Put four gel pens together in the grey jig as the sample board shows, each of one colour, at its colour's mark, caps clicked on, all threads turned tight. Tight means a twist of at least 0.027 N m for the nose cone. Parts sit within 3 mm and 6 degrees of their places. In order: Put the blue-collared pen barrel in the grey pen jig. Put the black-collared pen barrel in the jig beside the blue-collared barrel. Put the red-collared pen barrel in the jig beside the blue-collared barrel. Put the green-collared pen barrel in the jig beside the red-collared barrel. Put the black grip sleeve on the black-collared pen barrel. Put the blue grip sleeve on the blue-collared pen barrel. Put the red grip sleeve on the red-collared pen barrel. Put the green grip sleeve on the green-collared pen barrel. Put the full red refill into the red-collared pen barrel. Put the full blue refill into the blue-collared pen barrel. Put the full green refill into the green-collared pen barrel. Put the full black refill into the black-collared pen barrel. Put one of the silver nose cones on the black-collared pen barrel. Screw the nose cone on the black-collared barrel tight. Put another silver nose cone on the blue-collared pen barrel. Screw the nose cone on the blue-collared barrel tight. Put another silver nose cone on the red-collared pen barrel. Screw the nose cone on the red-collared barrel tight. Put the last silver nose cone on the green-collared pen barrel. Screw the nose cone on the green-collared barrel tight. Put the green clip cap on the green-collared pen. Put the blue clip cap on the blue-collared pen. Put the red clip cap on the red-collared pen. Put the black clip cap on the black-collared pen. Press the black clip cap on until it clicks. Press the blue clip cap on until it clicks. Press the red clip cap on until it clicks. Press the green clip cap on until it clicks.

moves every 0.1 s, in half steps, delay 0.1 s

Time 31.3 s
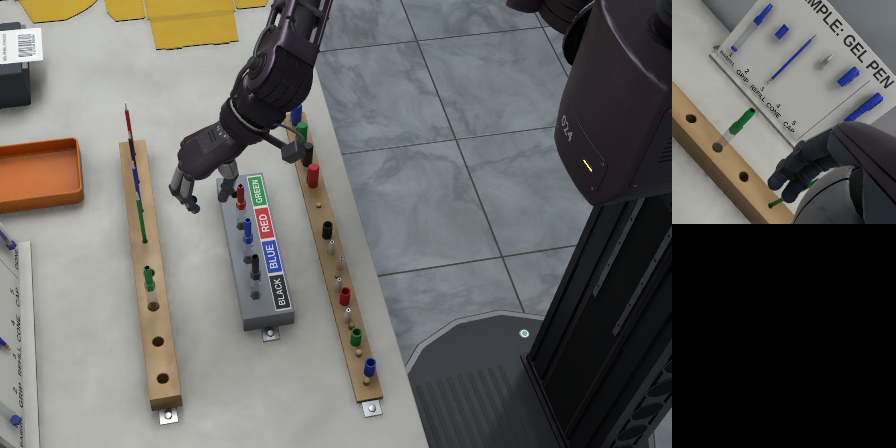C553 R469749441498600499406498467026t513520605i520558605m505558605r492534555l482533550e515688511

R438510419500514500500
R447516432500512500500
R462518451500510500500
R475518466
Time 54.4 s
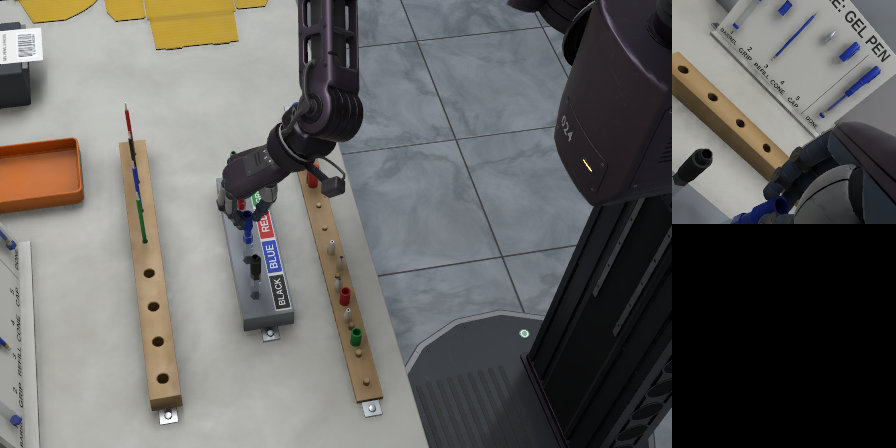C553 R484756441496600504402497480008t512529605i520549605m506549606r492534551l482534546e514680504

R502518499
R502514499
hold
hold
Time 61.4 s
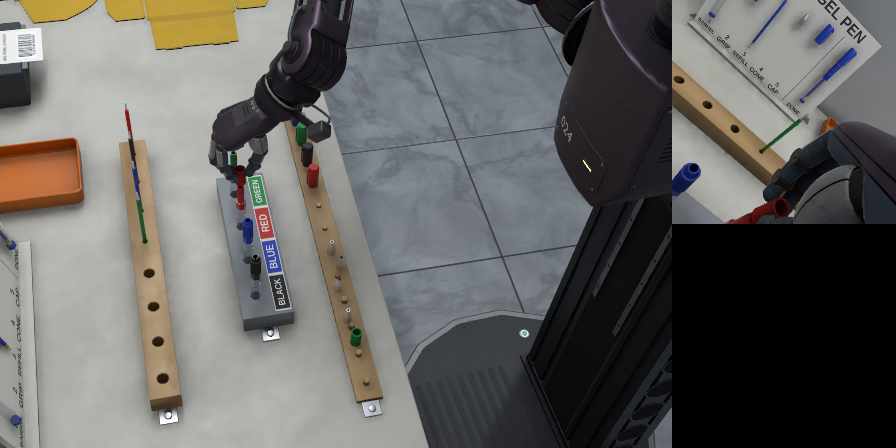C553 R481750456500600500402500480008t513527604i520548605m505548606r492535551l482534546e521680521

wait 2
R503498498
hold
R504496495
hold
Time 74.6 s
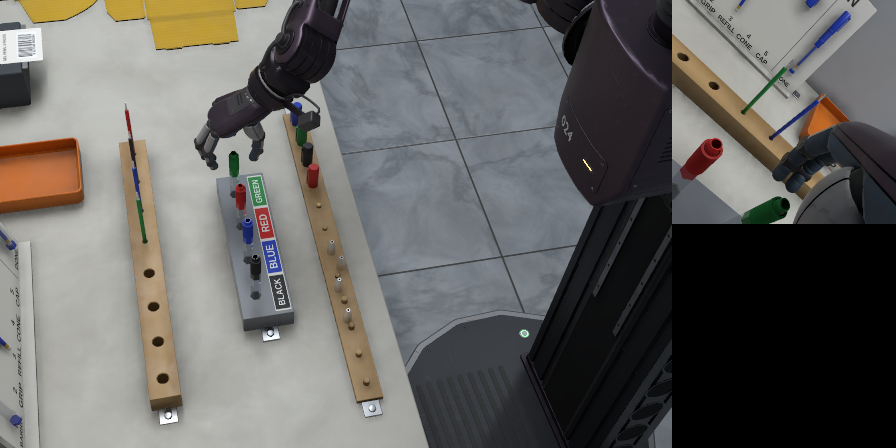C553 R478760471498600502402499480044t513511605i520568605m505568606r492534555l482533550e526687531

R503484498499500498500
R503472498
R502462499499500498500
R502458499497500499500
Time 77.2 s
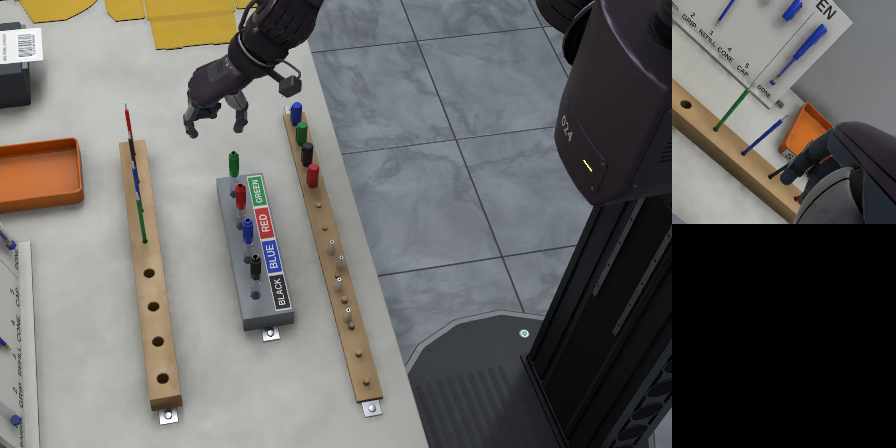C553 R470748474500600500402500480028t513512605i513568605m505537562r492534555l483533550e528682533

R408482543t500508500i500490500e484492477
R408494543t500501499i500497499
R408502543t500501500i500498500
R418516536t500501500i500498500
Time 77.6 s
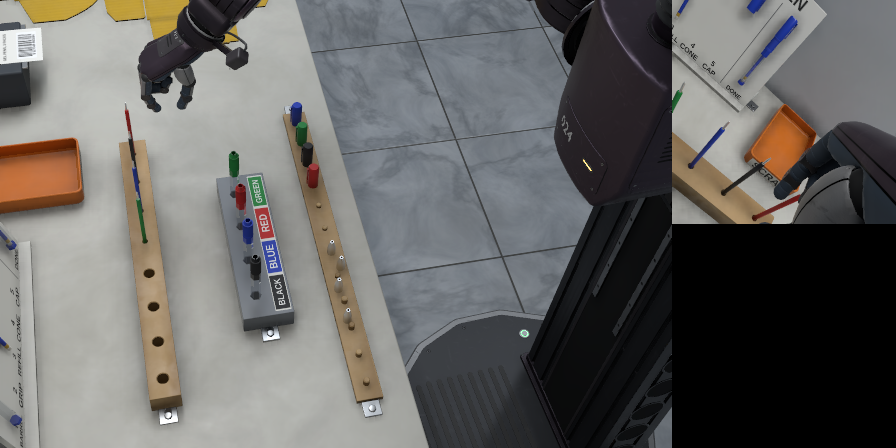C553 R453745482501600500402501480011t513523604i513555605m505537562r492534555l483533550e525681529

R439530527t500503500i500496500m500500498r500500499l500500499
R462538519t499500500i500499500m499500500r499500500l499500500
R484536508t500503499i500497499m500500499r500500499l500500499
R497526502t500501500i500499500m500500501r500500501l500500501
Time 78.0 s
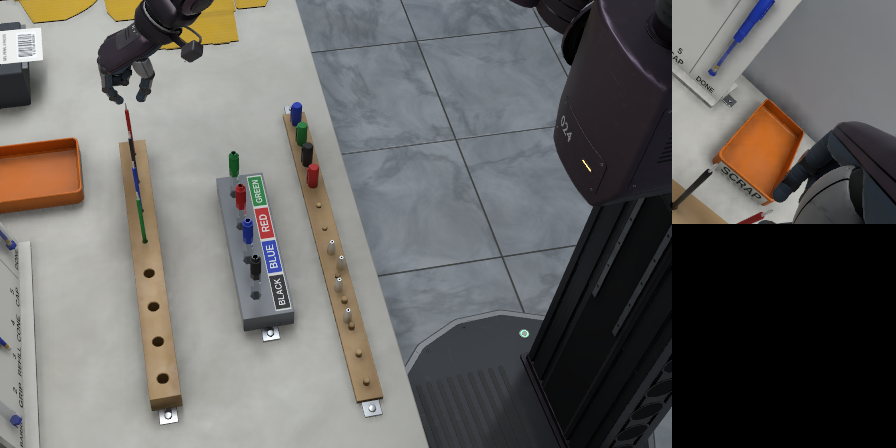C553 R440750488501600500402501480008t513524604i513553605m505537561r492534555l482533549e520687522

R502514499t500503500i500497500m500500499r500500499l500500499
Rt500502500i500498500m500500498r500501498
Rt500500501i500501500m500500501r500500501l500500501
hold
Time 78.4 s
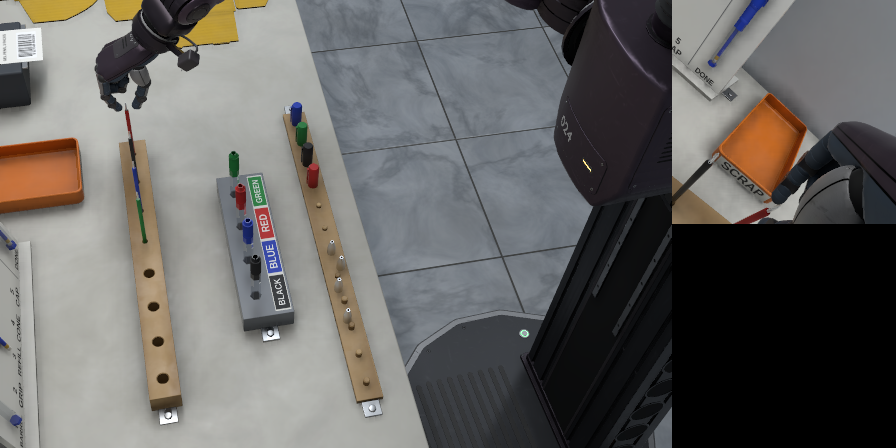C553 R439754489500600500402500480005t513526604i513551605m505537560r492534554l482533549e519689521

Rt500502500i500498500
R502506499t500506500
R502516499t500506500
R502518499t500505500i500497501
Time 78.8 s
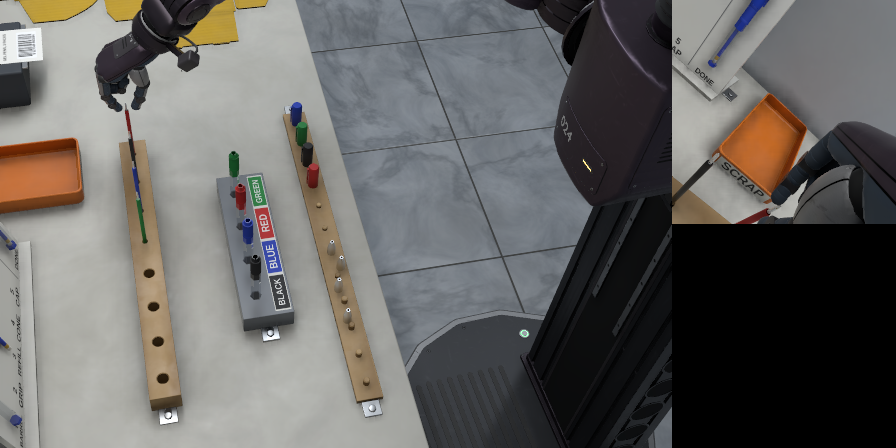C553 R439754489500600500402500480003t513528605i513550605m505537562r492534556l482533551e519689521

Rt500506500i500497501
Rt500506500i501495500
Rt500502499i501496499
Rt500504498i501494498m500500498r500500498l500500498
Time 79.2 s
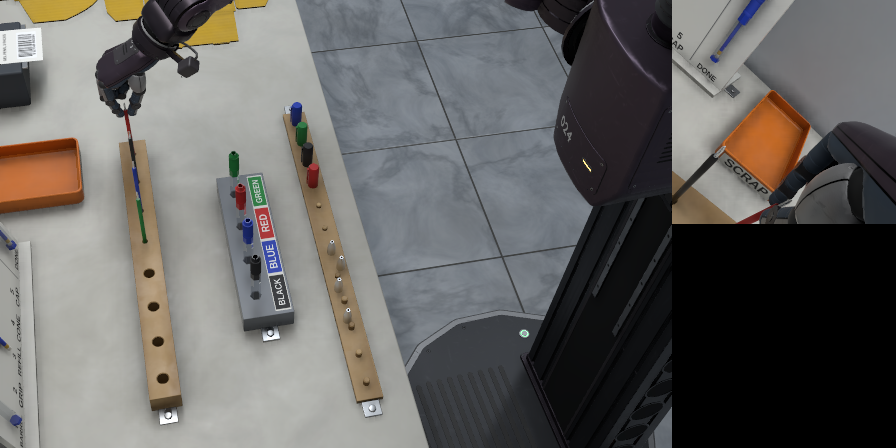C553 R439756489500600500402500480000t513533605i513548606m505537562r492534556l482533551e519691521

hold
Rt501505498m500500497r500500497l501500498
Rl501501498
hold
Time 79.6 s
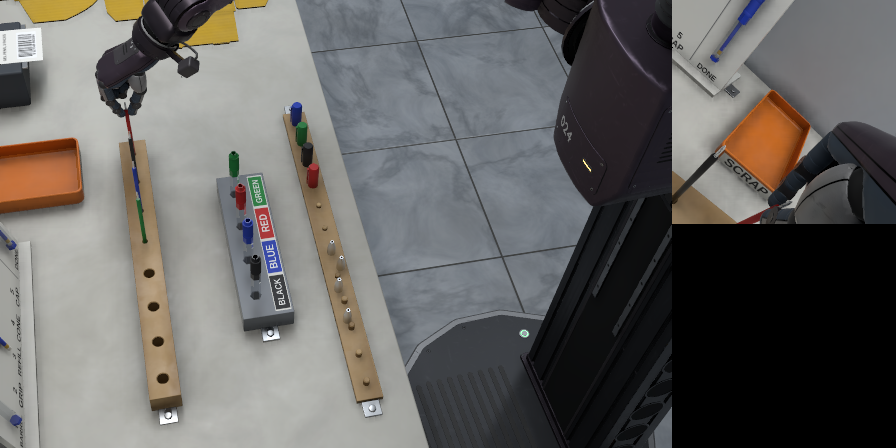C553 R439757489500600500402500480000t512532605i514547606m505537560r492534554l482533549e519691521

R502494499
R502482499t501504499i501496499m500500499r500501499
R503466498
R505446497e508470509
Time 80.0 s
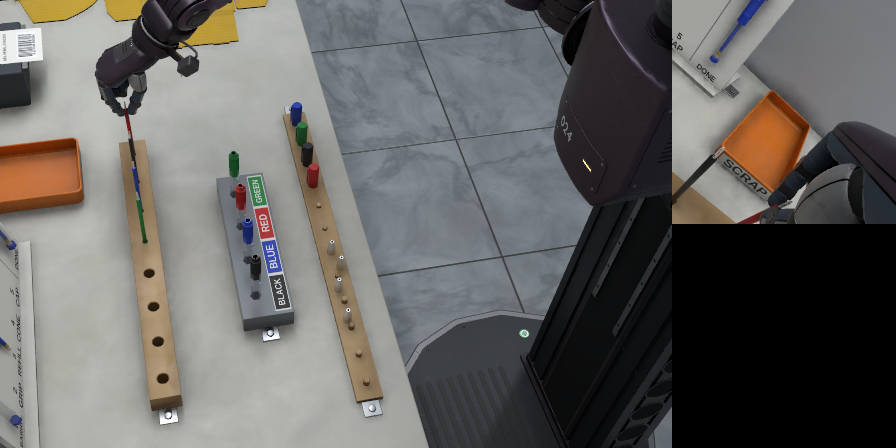C553 R438756489500600500402500480000t513532605i514547606m505537559r492534552l482534547e519690521

R517432496e510460515
R542424491
R565426478
R577432457
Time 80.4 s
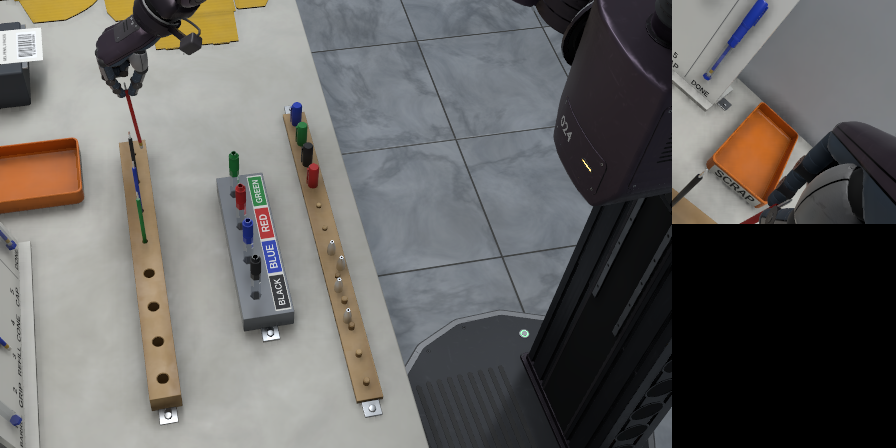C553 R441744488500600500402500480000t513532605i514547606m505537558r492534552l482534547e522683524

R576440438m500500501
R570448425
R565452417e504460488
R565454414
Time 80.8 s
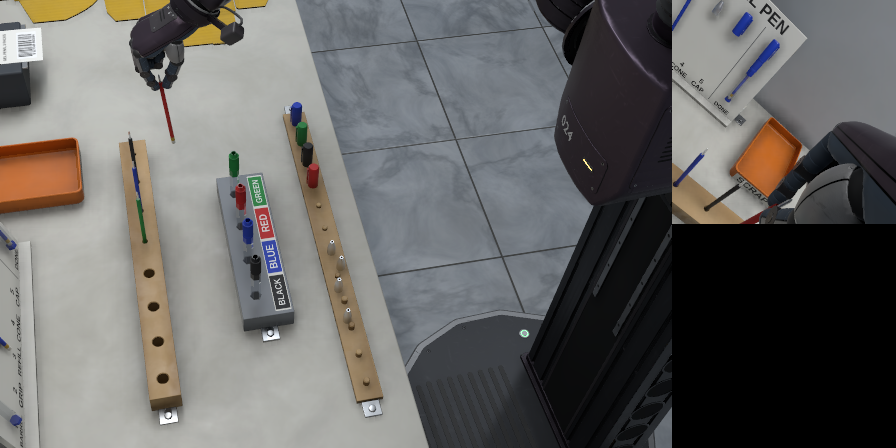C553 R455732478499600500402499480000t513532605i514547606m505537559r492534552l482534547e526676529

R566460416
R572466422
R575474432
R571488452
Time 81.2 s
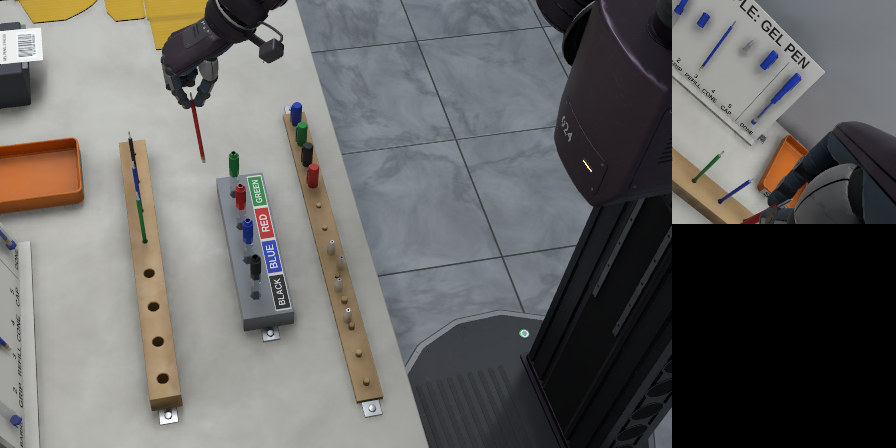C553 R468725463500600500402500480000t513532605i514547606m505537559r492534552l482534547e526669525

R560502471
R544512487e502498503
R528514495e503498505
hold
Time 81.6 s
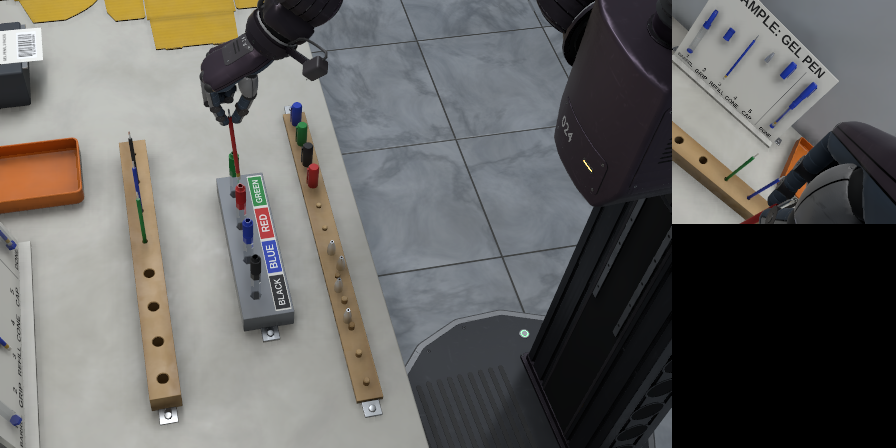C553 R479724456500600500402500480000t513532605i514547606m505537559r492534552l482534547e526667523

hold
R502500499
hold
hold
hold
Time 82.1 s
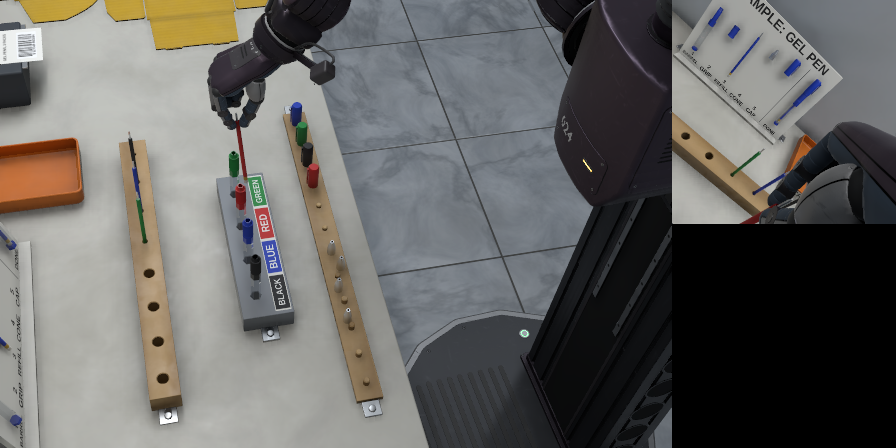C553 R481725456500600500402500480000t513532605i514547606m505537559r492534552l482534547e526667524

R506502498498500508500
R509504496499500516500
R511504498500500514500
hold
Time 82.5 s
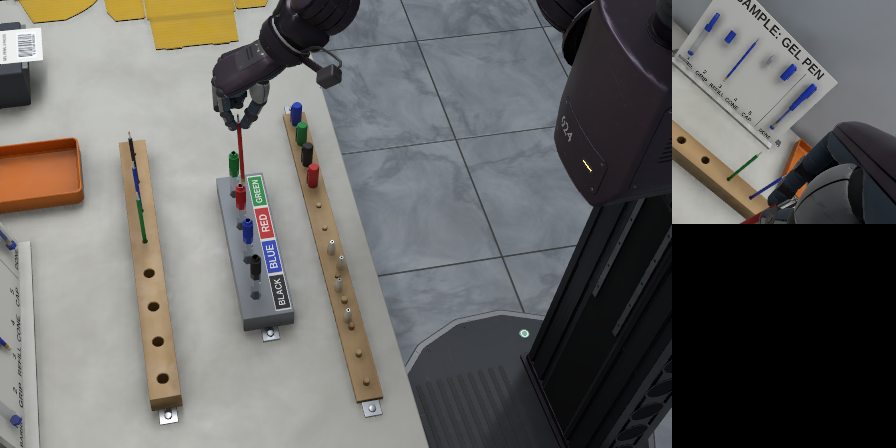C553 R481726456494600499402494480000t513532605i514547606m505537559r492534552l482534547e526668524

hold
R501500497
hold
hold
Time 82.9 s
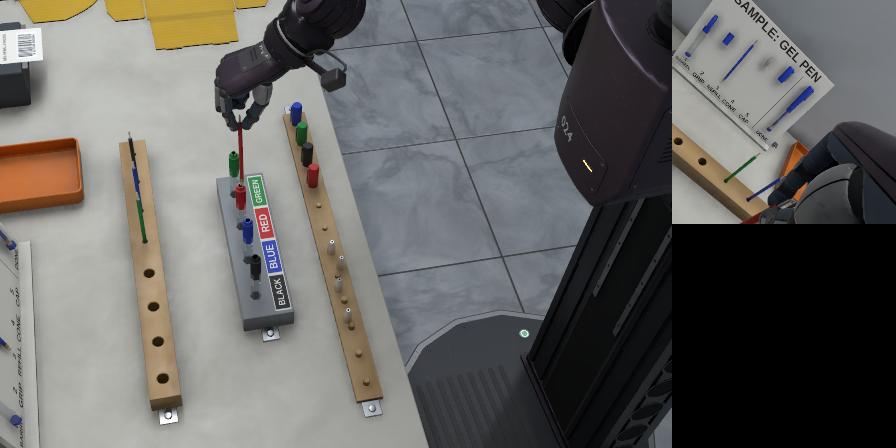C553 R481726456493600500402493480000t513532605i514547606m505537559r492534552l482534547e526668524

R502500499
R500502500
R498508501
R497508499
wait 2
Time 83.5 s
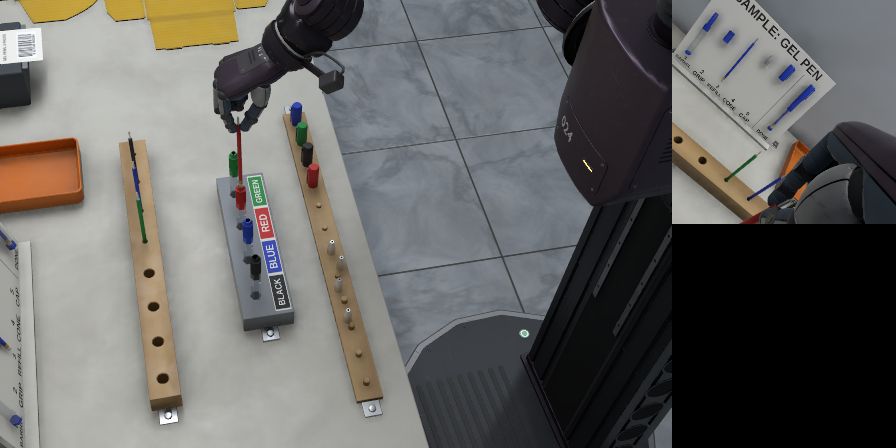C553 R481728456493600500402493480000t513532605i514547606m505537559r492534552l482534547e526669524

hold
R503506498
R503516498
R503532498
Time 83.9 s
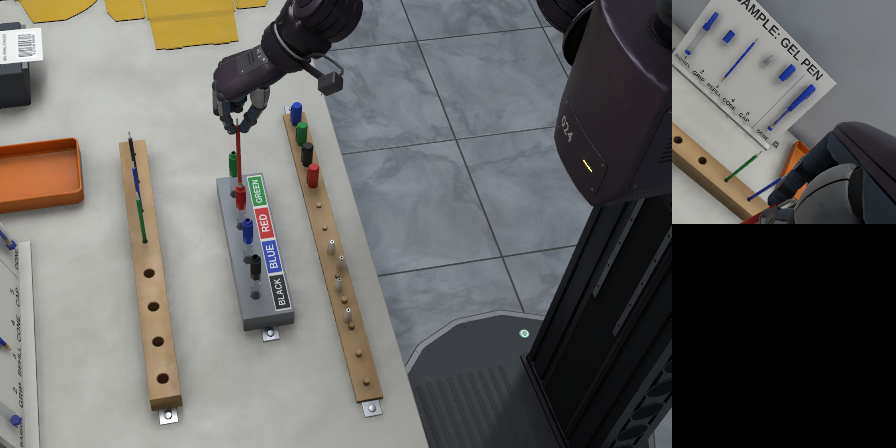C553 R481728456493600500402493480000t513532605i514547606m505537559r492534552l482534547e526669524

R502544499
R502558499e488528496
R503570498e485532493
R503576498e483536490
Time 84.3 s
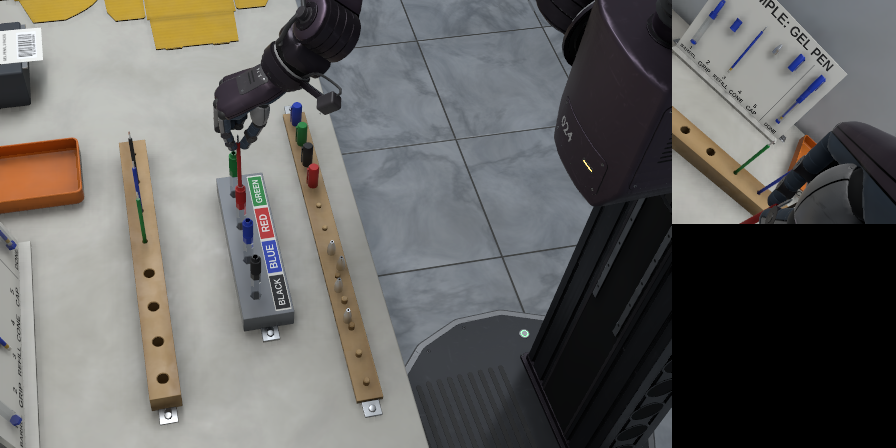C553 R481737456493600500402493480000t513532605i514547606m505537559r492534552l482534547e524673524

R503574498e484540491
R503562498e487536492
R503550498e491530494
R502534499
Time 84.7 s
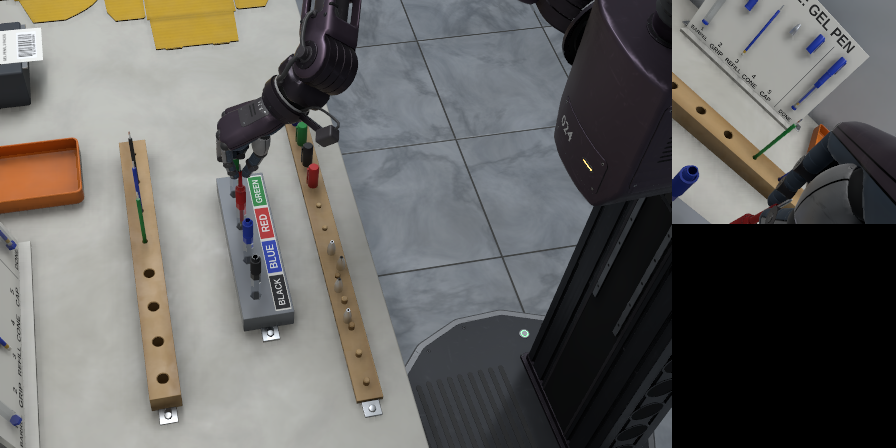C553 R481751456493600500402493480000t513532605i514547606m505537559r492534552l482534547e521680521

R502522499
R502510499
hold
hold
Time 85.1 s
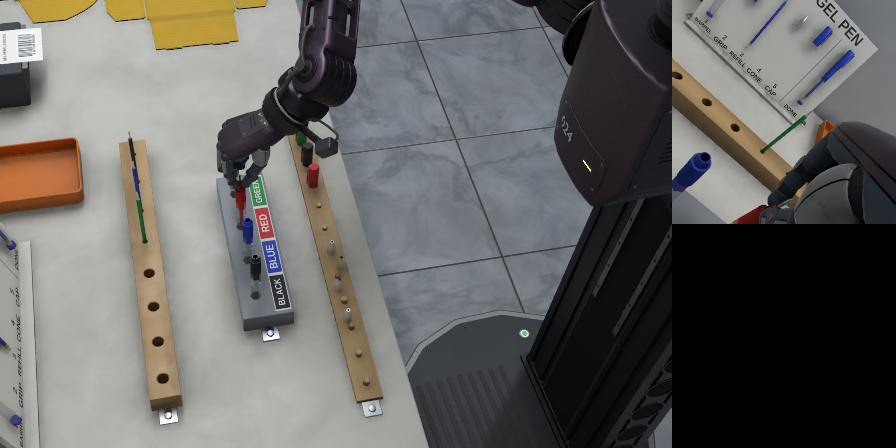C553 R481755456493600500402493480000t513532605i514547606m505537559r492534552l482534547e520683521

hold
Rt501502499i500498499
Rt500501500i500499500
Rt500498500i500502500
Rt500496500i500504500
Rt500493500i499507499m500500501r500500501l500500501
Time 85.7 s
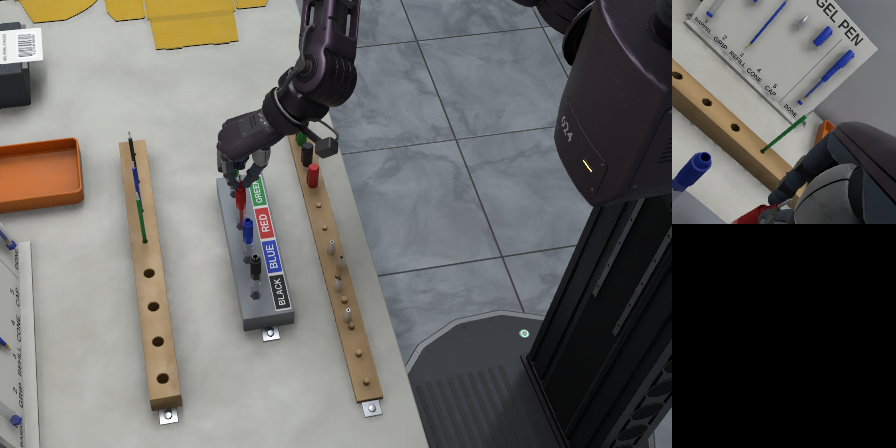C553 R481755456493600500402493480000t513531605i514548606m505537559r492534552l482534547e520683521

Ri499505500m500500502r500500502
Ri499503500l500499502
Rt500499500m500500502r500500502l500499502
Ri500499500
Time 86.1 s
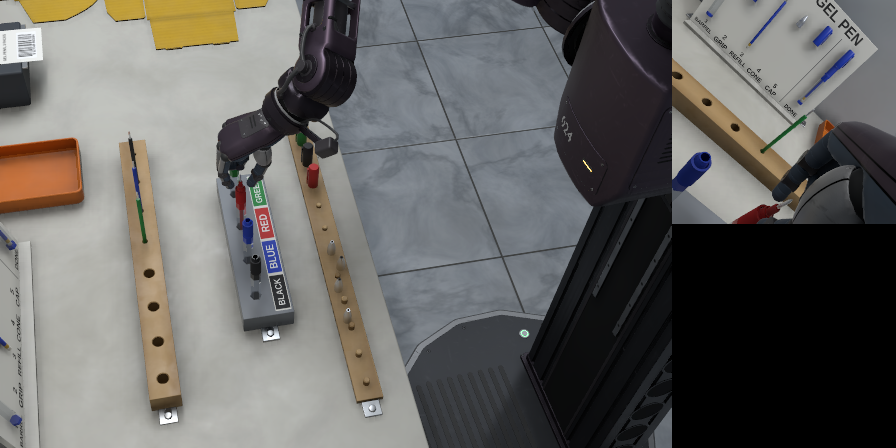C553 R481755456493600500402493480007t513525605i513554606m505537561r492534554l482533549e520683521

R503496498
R502490499
R502480499r500500501
R497466499
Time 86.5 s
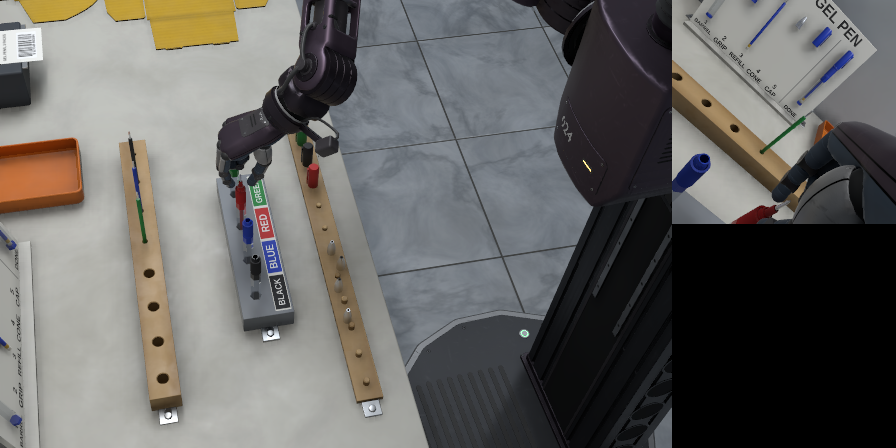C553 R481754456493600500402493480007t513525605i513553606m505537562r492534555l482533550e520683521

R490450500
R468446503
R435456508501500497500e503470493
R408474514501500494500
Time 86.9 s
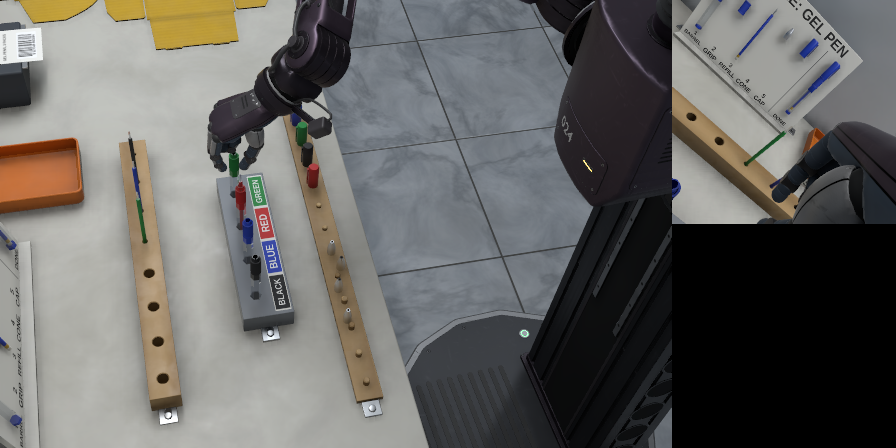C553 R477746457493600500402493480007t513525605i513553606m505537562r492534556l482533550e521679522

R394490514500500493500
R392502516500500493500e482524474
R396512515499500496500
R409524516499500496500
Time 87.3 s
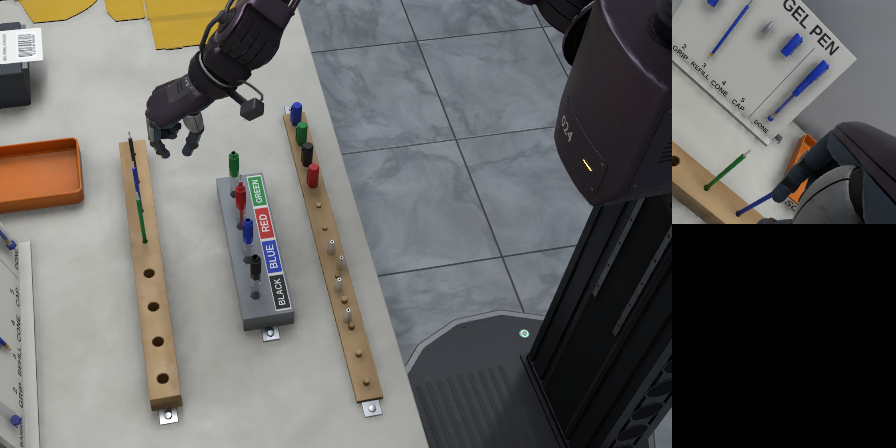C553 R457744460498600500402498480007t513525605i513553606m505537562r492534556l482533550e519678517

R432536510501500497500
R458542507
R482538502
R496526501
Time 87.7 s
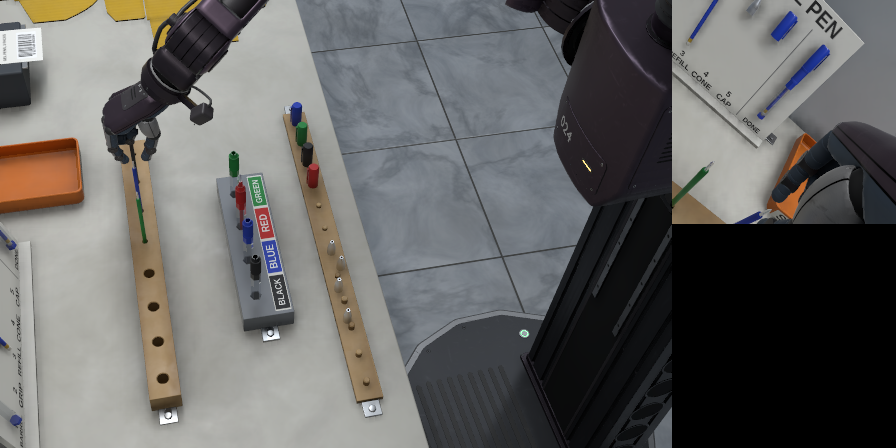C553 R445751462500600500402500480007t513525605i513553606m505537562r492534556l482533550e515685510

R502512499
R503504498
hold
hold
R502510499t499506500i500494500
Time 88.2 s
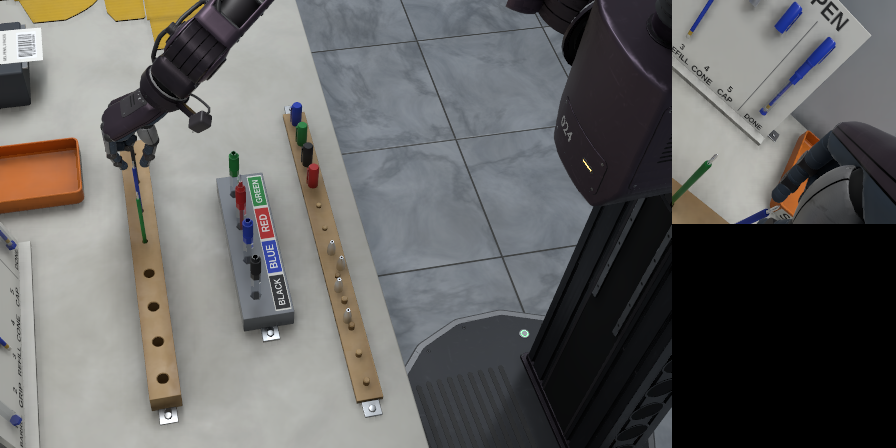C553 R444753462500600500402500480007t513525605i513553606m505537562r492534556l482533550e515687510

R501520497i501493500
R501518497t500506500i501492500
Rt500506500i501493499
Rt500503499i500496499
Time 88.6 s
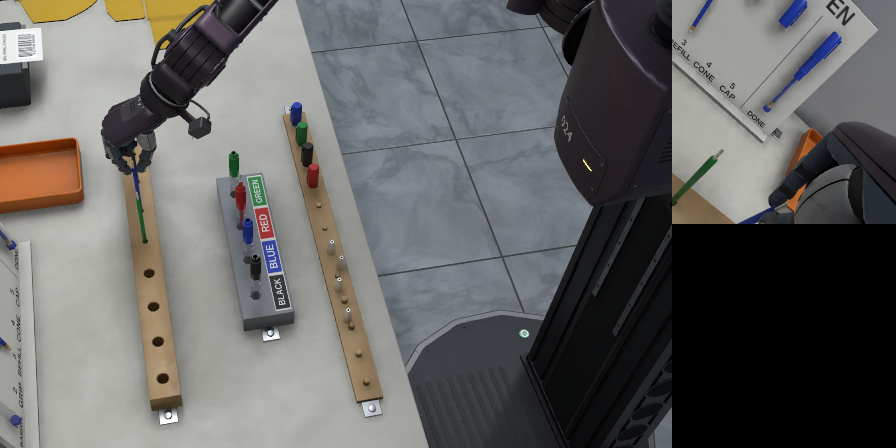C553 R444756462500600500402500480000t512530605i514547606m505537562r492534556l482533550e514689509

Rt501505498i501494498m500500499r500500499
Ri501495498m500500498r500500498l500500498
Ri500497499m500500497r500500497
hold
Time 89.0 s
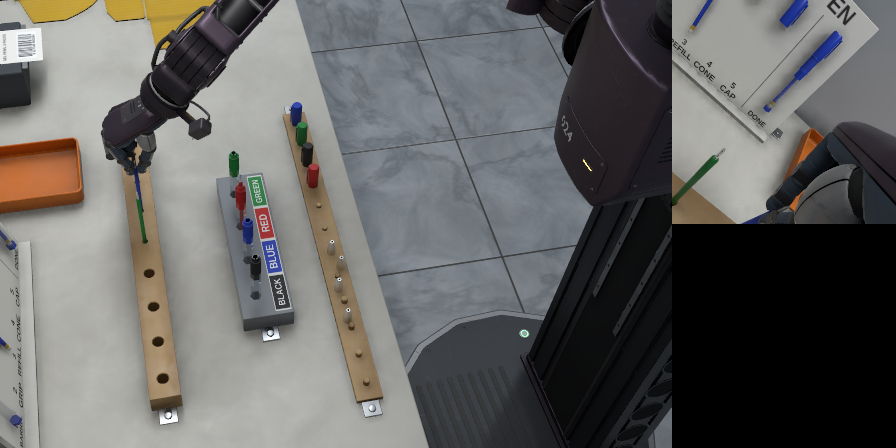C553 R444756462500600500402500480000t512529605i514543605m505537561r492534555l482533549e514689509

hold
R503486498
R503472498i500499499m500500499r499500499l500501499
R503450498t501506498e503472505
R509434496e510458510
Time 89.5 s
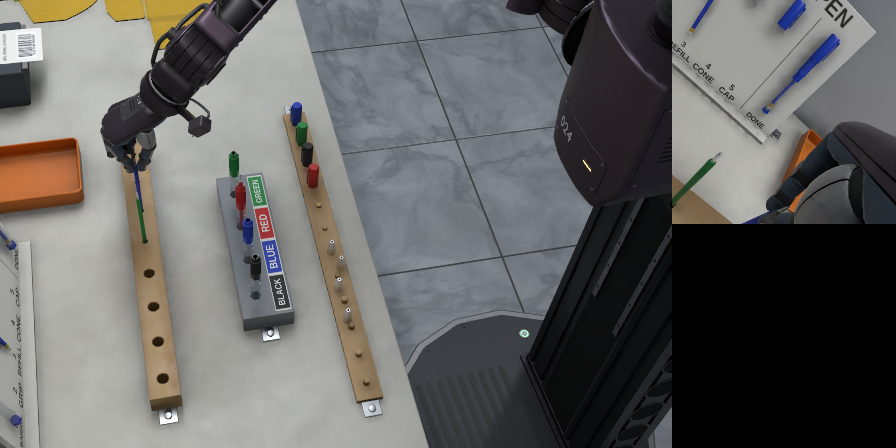C553 R444754462500600500402500480000t512529605i514543605m505537559r492534552l482533548e514688509

R529422485
R554418473
R572422463m500500501
R583426458
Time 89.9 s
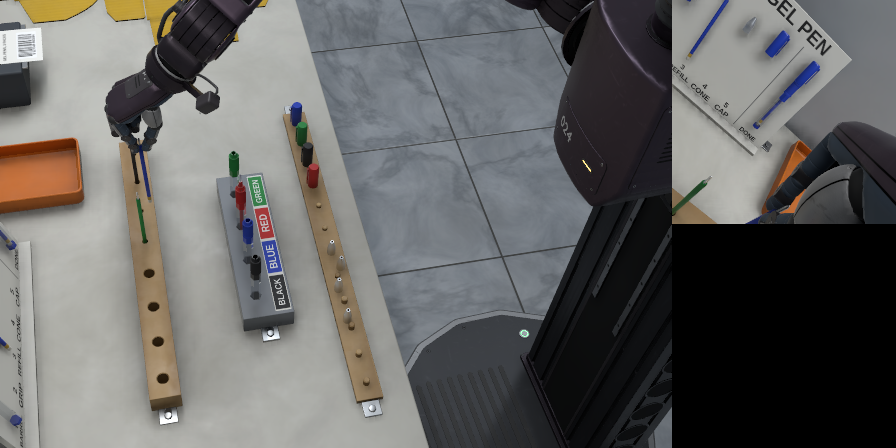C553 R449741459500600500402500480000t512529605i514543605m505537558r491534552l482534547e517679512

R588436455
R591440452e517452503
R591450452
R591458452
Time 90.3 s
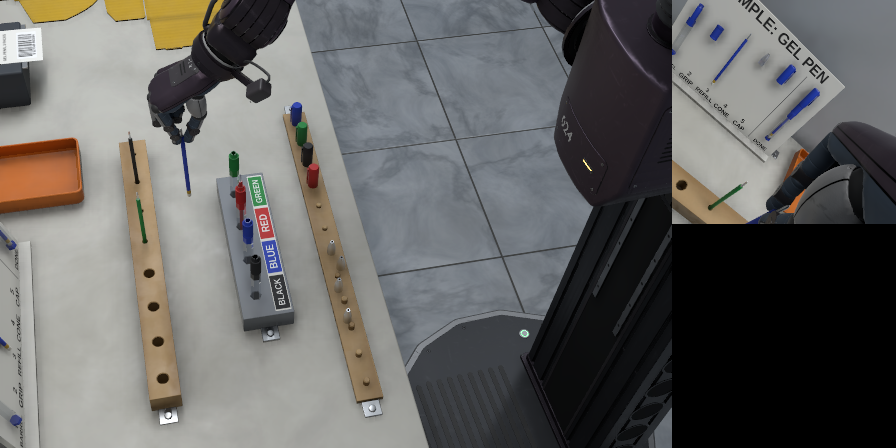C553 R464728451499600500402499480000t512529605i514543605m505537559r491534552l482534547e520670515

R583478458
R570496464
R548510475
R529514482
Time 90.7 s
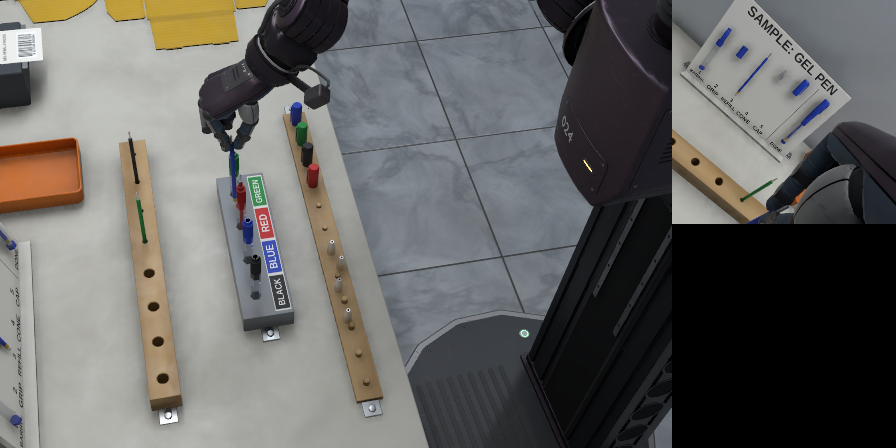C553 R480723444499600500402499480000t512529605i514543605m505537559r491534552l482534547e521665513

R515512490
R507506495
hold
hold
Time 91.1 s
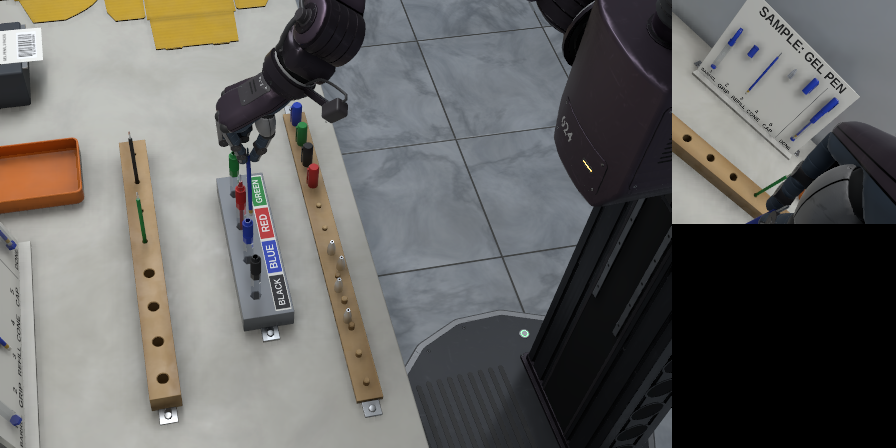C553 R484725441500600500402500480000t512529605i514543605m505537559r491534552l482534547e520665511

R502502496497500502500
R503504493496500505500
hold
hold
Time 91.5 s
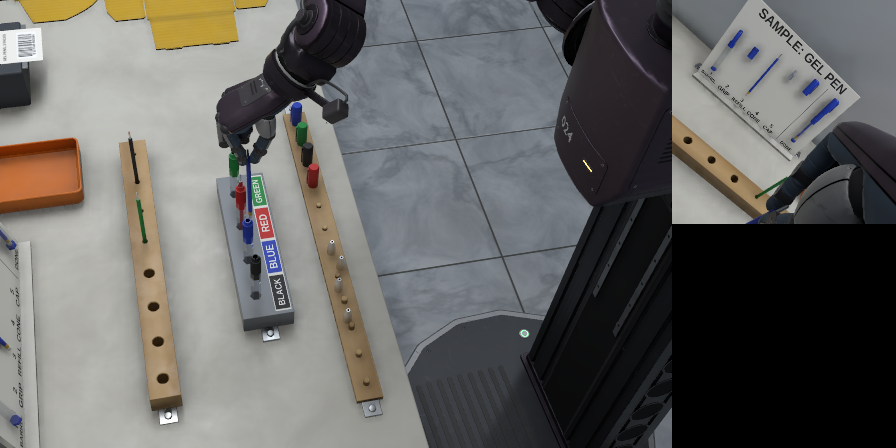C553 R484726441499600498402498480000t512529605i514543605m505537559r491534552l482534547e520666511

hold
hold
R500500500
R498504501
R498508501
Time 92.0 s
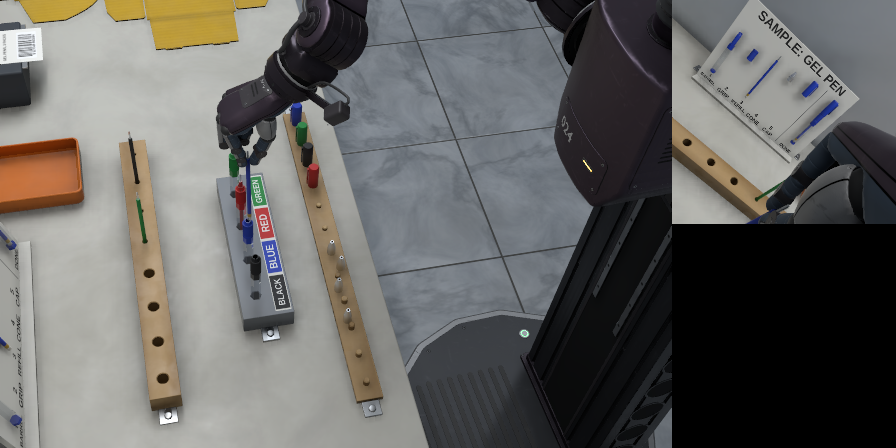C553 R483726441498600498402497480000t512529605i514543605m505537559r491534552l482534547e520666511

R500508500
Re501496497
hold
hold
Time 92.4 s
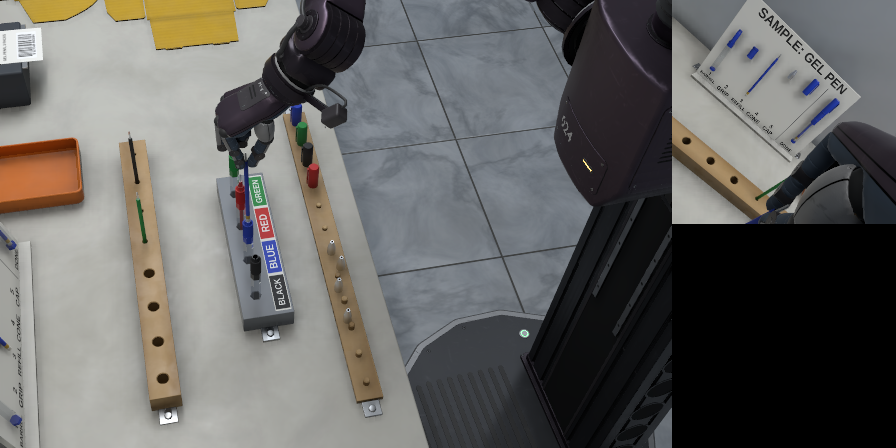C553 R483728441498600498402497480000t512529605i514543606m505537559r491534552l482534547e520666511

hold
R502506499
R502516499
R503530498
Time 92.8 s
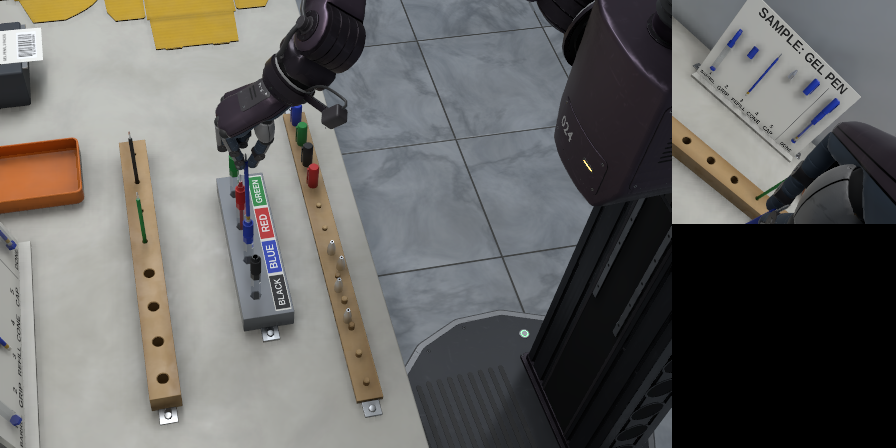C553 R483728441498600498402497480000t512530605i514544606m505537559r491534552l482534547e520666511

R503542498
R503558498
R503572498
R503578498e484542487
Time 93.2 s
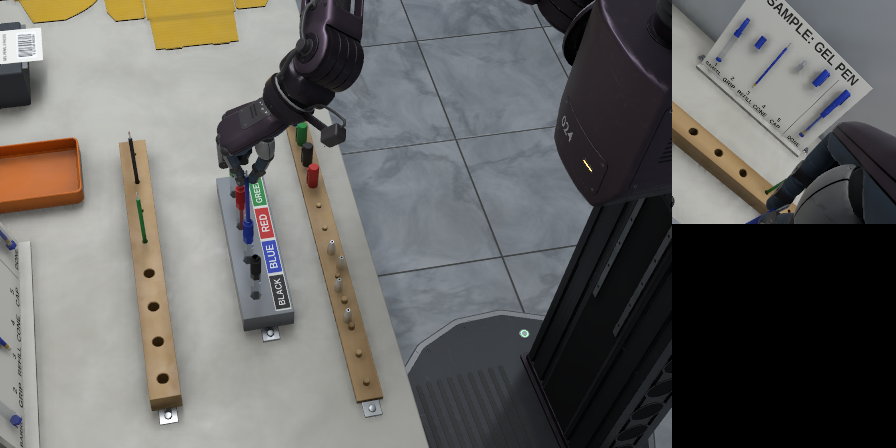C553 R483737441498600498402498480000t512530605i514544606m505537559r491534552l482534547e518670510

R503574498499500503500e486540490
R503562498e489536491
R503550498
R503534498
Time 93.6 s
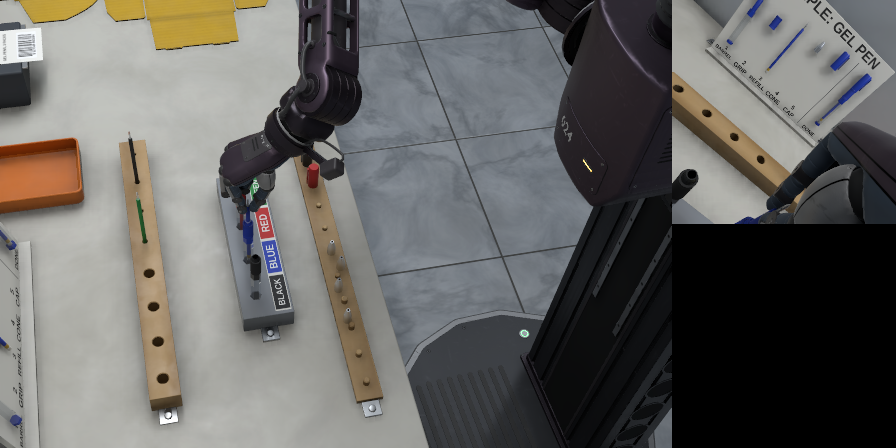C553 R483751441497600498402497480000t512530605i514544606m505537559r491534552l482534547e515678508

R503522498
hold
hold
hold
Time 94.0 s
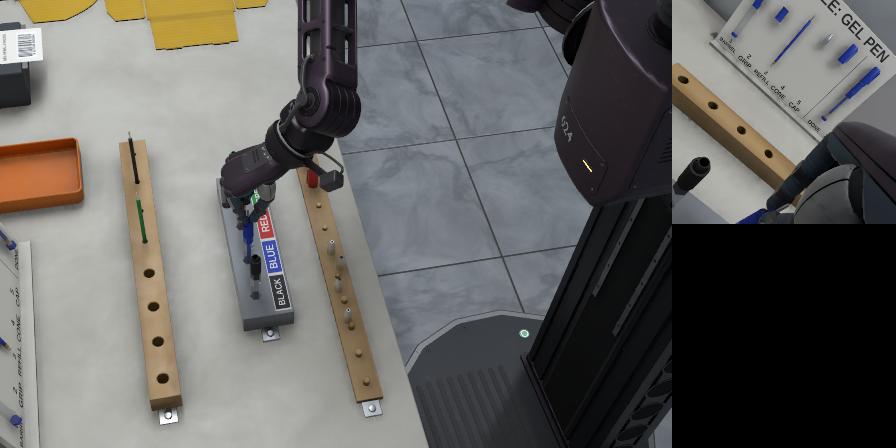C553 R483755441497600498402496480000t512530605i514544606m505537559r491534552l482534547e514682507

Rt500504499i500499499
Rt500501500i500499500
Rt500499500i500501500
Rt500497500i499504501
Rt500495499i499506500
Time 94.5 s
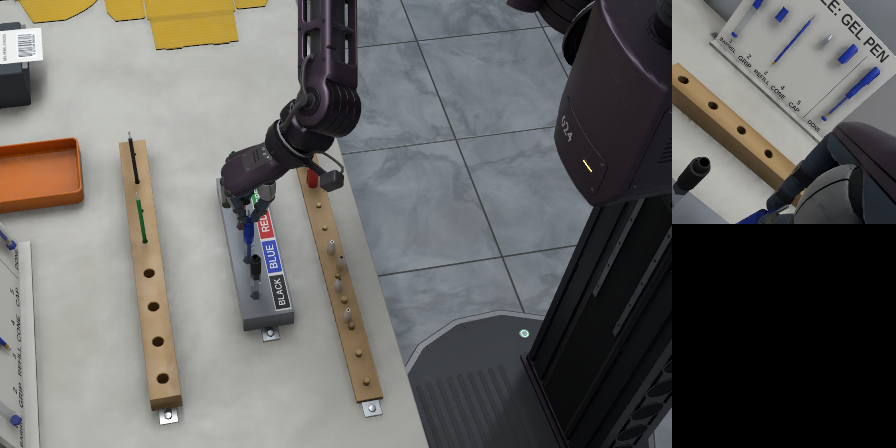C553 R484755441497600498402496480000t512528605i514544606m505537559r491534552l482534547e514682507

Rt500493500i498513500m500500502r500500502l500500501
Rt500497500i499508499l500499502
Rt501501500m500500502l501499502
Ri500501499r500500502l501500502
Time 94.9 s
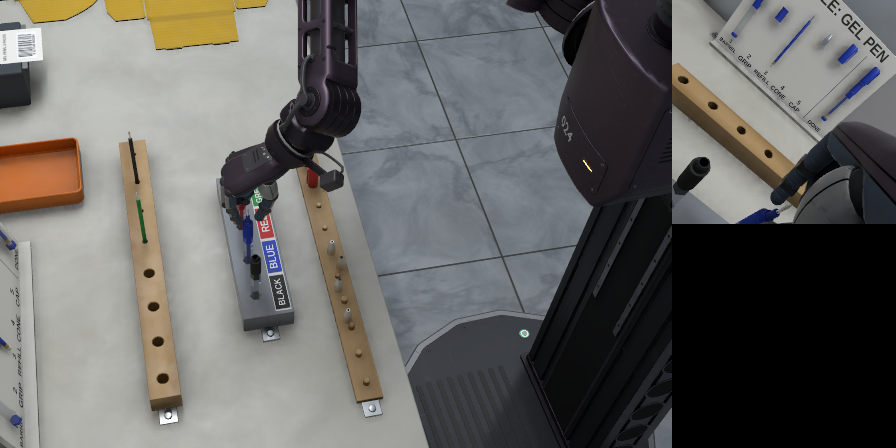C553 R484755441497600498402496480009t512523605i513552606m505537561r491534553l482533548e514682507

Rm500500501
Rt500501500l500500501
R502498499
R502496499
R502486499
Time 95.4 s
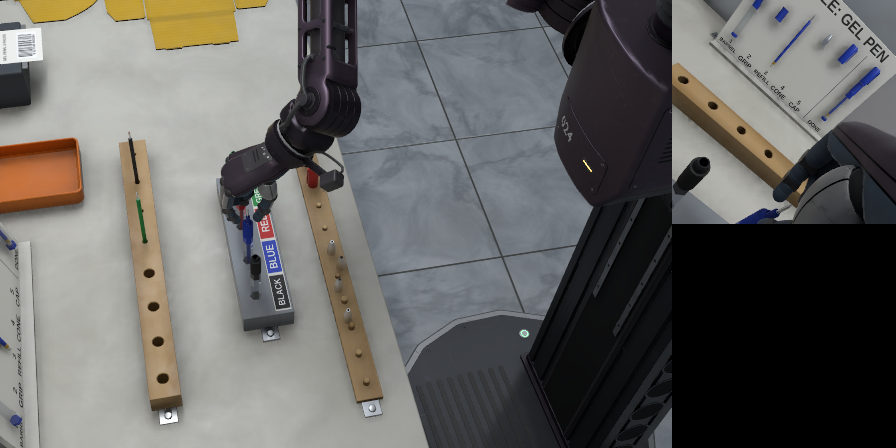C553 R484755441497600498402496480007t513525604i513553605m506537562r491534555l482533550e514682507

R500472500
R493456500
R478446503
R448452509502500499500e508470504
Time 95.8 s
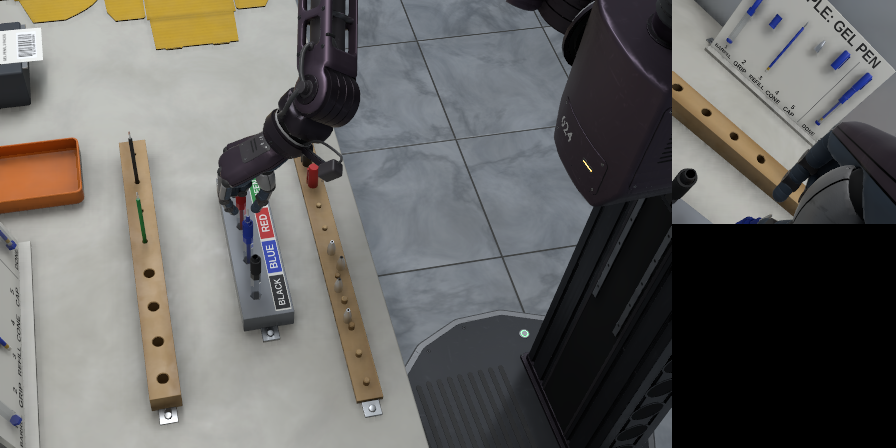C553 R482749441497600498402496480007t513525604i513553605m506537562r491534555l482533550e515679508

R419468516e504480499
R400484520502500496500
R395498521
R397510519
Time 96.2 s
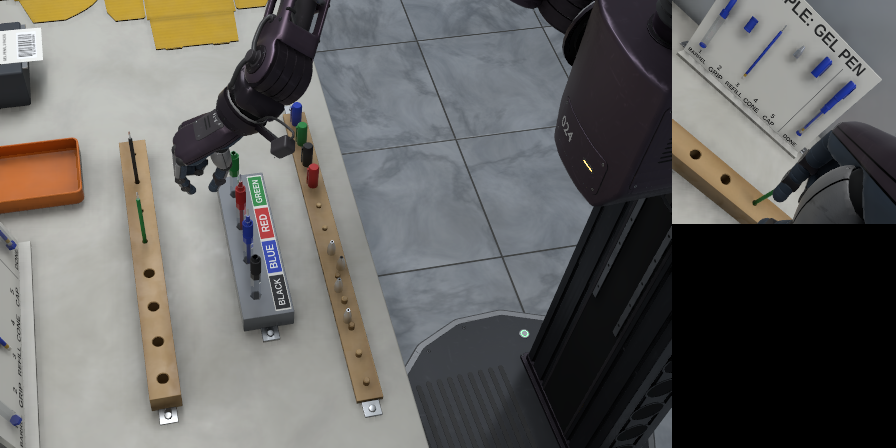C553 R467744444499600499402499480007t513525604i513553605m506537562r491534555l482533550e516676508

R403520518502500499500
R424530513
R450540508e487532470
R476540504
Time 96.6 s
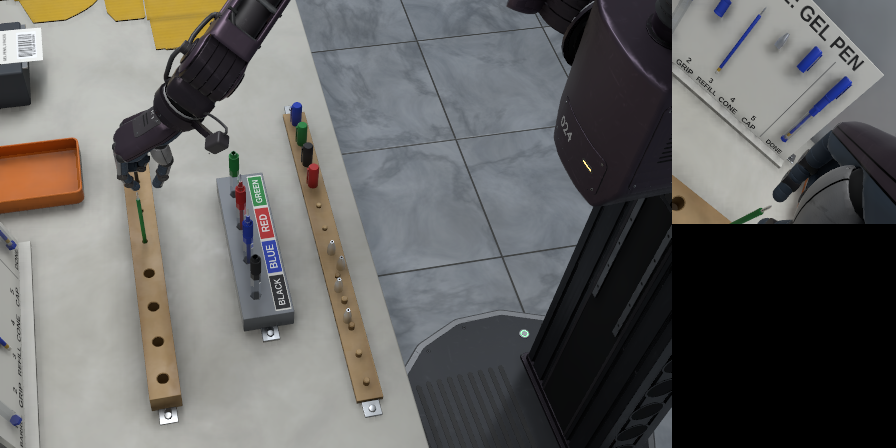C553 R449748448500600500402500480007t513525604i513553605m506537562r491534555l482533550e513681503

R491530501
R500516500
hold
hold
